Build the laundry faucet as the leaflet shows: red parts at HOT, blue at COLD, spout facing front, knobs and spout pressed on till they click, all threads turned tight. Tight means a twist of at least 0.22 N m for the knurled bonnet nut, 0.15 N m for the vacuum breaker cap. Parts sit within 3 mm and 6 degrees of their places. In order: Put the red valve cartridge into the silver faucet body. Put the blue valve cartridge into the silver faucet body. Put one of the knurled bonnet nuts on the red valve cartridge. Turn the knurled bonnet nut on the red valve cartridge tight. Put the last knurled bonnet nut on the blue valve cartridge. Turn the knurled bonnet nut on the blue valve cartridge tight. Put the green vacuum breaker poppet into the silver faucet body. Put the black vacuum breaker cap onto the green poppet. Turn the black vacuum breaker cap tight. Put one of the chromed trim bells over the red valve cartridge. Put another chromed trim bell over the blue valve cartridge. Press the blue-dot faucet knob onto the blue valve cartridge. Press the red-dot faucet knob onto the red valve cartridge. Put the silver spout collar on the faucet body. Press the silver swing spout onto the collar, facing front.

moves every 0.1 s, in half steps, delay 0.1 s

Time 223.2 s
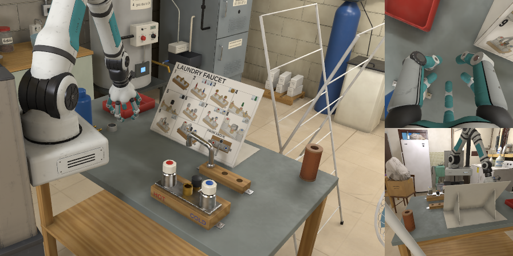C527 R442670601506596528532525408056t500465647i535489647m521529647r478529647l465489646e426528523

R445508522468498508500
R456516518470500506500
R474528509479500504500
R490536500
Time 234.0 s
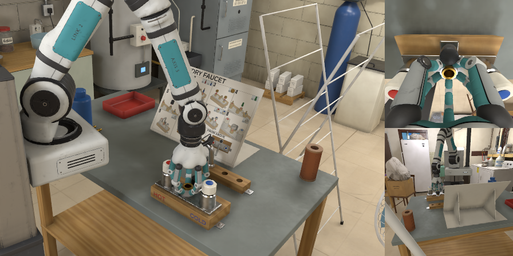C527 R506674485500600500495500400034t500475647i524492647m513521646r485520647l476494647e458522478

Rt500506497m497492497r505493497l507498497
hold
hold
R498498500500500500500
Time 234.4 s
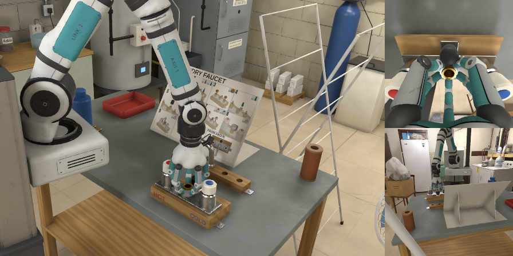C527 R506674485501600501495501400034t500475647i524492647m513521647r485520647l476494646e457522477

hold
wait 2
Ri491504496r505494497
R500500500t500503499i495502498m499497499r502497499l503499499
R502502502498500502500t500499500i500499500m500500501r499500500l499500500
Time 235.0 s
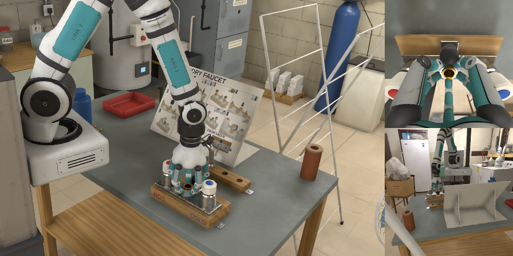C527 R506674485501600501495501400034t500475647i524492647m513521647r485520647l476493646e457522477

Ri501500500m501500500
Rt500499500i501500500m501500500r500501500
Rt500499500i501500500m501500499r500501500l499498500
Rt500498500i502500500m502501500r499502500l498498500
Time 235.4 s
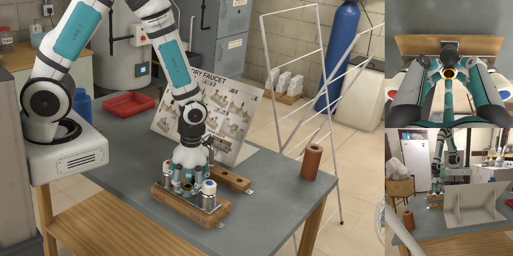C527 R506674485500600500495500400037t500473647i526491648m513522647r484521647l475494647e458522478

Rt500497499i503499499m504502499r498503499l496497499
Rt500498500l496496500
Ri502499500m505503499r499501500l495495500
Rm506504500l495494501
Rm507504500l494493501
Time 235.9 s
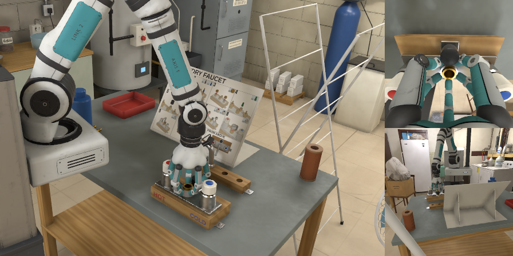C527 R506674485500600500495500400041t500470647i528491647m512522646r482524647l475496645e458522478

R502498500m508504501l493492501
Rm509504502l493491502
Rm509505502l493491502
R502486502m510505502l493490502
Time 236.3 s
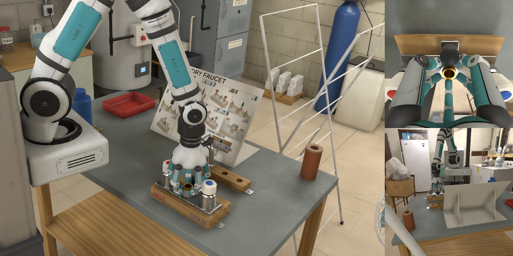C527 R506674485500600500495500400041t500470647i529490647m513523646r482523647l474495645e458522478

R502468502m510505502l493490502
R504440503
R503418505m507501501l495491501
R511424525501498496500m504500500l498495500
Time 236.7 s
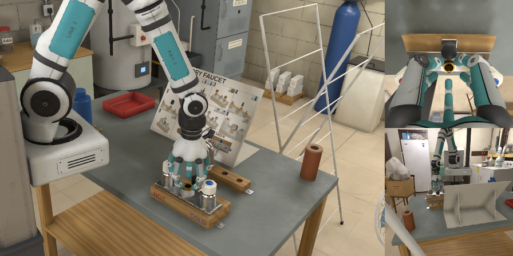C527 R506668485501600501495501400046t500470647i529490647m520527647r482523647l468489647e452519477

R527448556502492488500m497498500l501501500
R539468579503486486500m494497499l505506499
R544476588504484489500i499500499m494497499l505506499
R541480590503482495500
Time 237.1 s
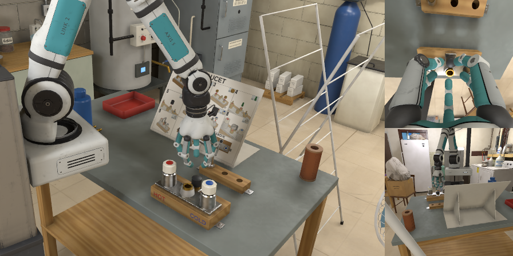C527 R513655499509600502502502400045t500470647i529490647m519526647r482523647l469488647e443516478

R537478589500482502500l502502500
R535474591499482506500
R533470590498480510500m500499500l501501500
R530478586496482509500
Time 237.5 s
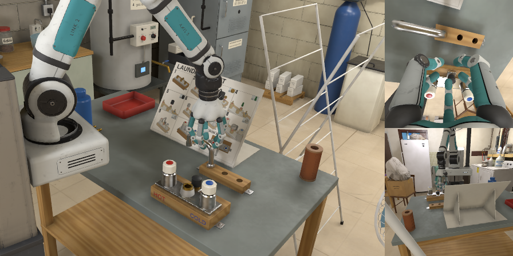C527 R521650519506600502516501401043t500470647i528490646m517524647r482523647l471491647e448518485

R525492576496484509500
R516510552496490507500
R506526520499496504500r501500499
R500526502
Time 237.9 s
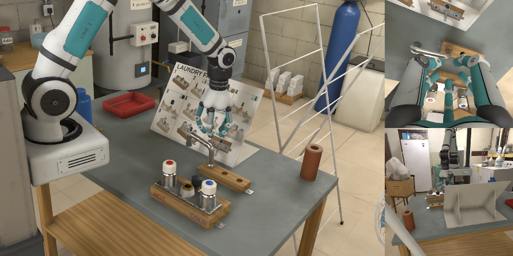C527 R526650533500600499526499403043t500470647i528490646m517524647r482523647l472491647e456524494

R497512495
hold
hold
hold
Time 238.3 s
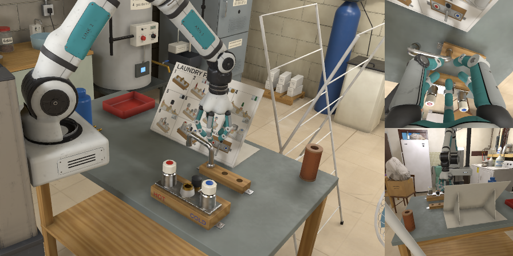C527 R526653533500600500526500403043t500470647i528490646m517524647r483523646l472491647e458525495

Rt500497499i503499500m502503500r498503500l497499500
Rt500493499i507498500m504506500r495506500l494498500
Rt500493500l493498500
Rr497504500
R500500498
hold
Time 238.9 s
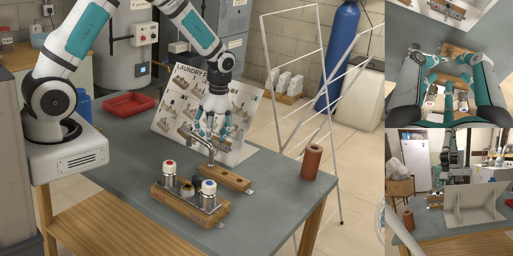C527 R526653533500600500526500403056t500464647i534489646m521529647r479529646l466489647e458525495

R500508498
R500520500
R500534500502500498500
R500544500
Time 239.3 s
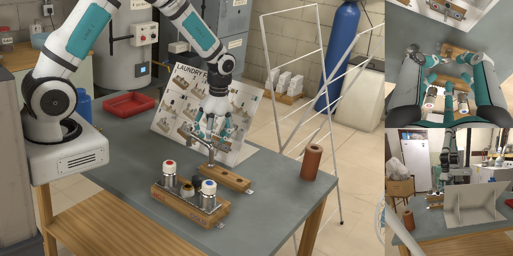C527 R526655533500600500526500403057t500463647i535488646m521530647r479529646l465489647e459526495

R500548498
R500550498
R500546498
R498540498
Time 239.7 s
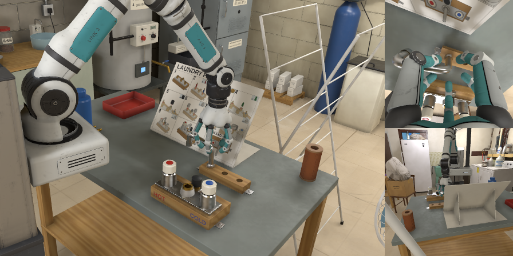C527 R526666534500600500526500403057t500463647i535488646m521530647r479529646l465489647e464531498

R498532498
R498524500
R498514498
hold
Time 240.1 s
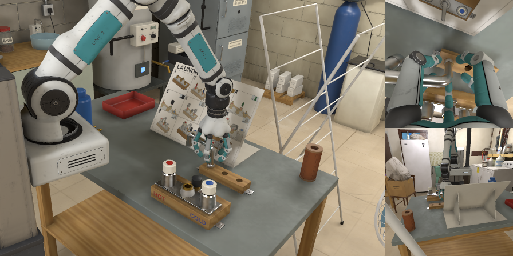C527 R526673534500600500526500403057t500463647i535488646m521530647r479529646l465489647e468534500

hold
hold
Rt500503500i498501500m499498500r501499500l502500500
Rt500506500i496502500m497496500r502497500l505501500
Ri496502500m497496500
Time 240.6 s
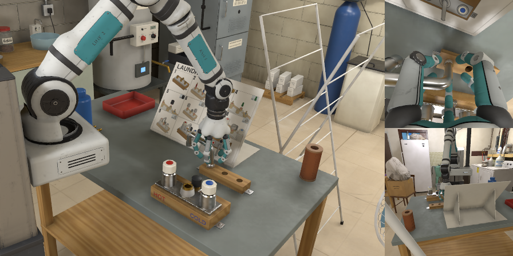C527 R526675534500600501526500403055t500465647i534489646m521529647r479529646l465489647e468534500

Rt500506500i495502500m497496500r502497501l505502500
Rt500506500i495501500m497496500r502497500l505502500
Rt500506500i495501500m497496500r503496500l505502500
Rt500506500i495501500m497496500r503496500l505502500
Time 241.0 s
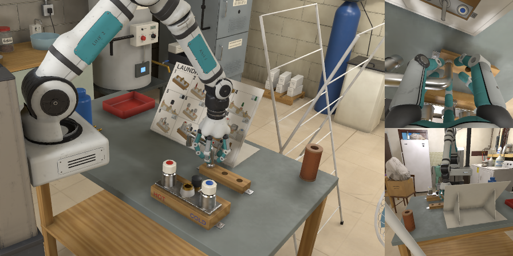C527 R526674534500600501526500403043t500472647i528491647m518524647r481526647l471491647e468534500

Rt500506500i495502500m497496500r503496500l505502500
Rt500506500i495502500m497496500r503496500l505502500
Rt500506500i495502500m497495500r503496500l505502500
Rt500506500i495502500m497495500r503496500l505501500
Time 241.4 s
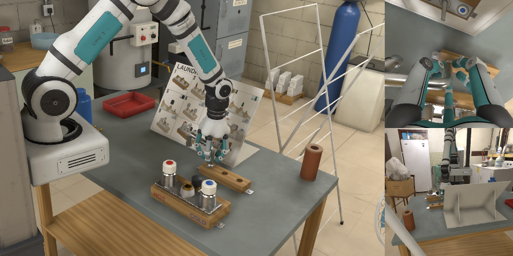C527 R526674534500600501526500403031t500480647i523493647m514520647r485521647l477493647e468534500

Rt500506500i495502500m497495500r503496500l506501500
Rt500506500i495502500m496495500r503496500l506501500
Rt500500499i495502500m496495500r503496500l506502500
Rt500499499i495502500m496495500r503496500l506502500
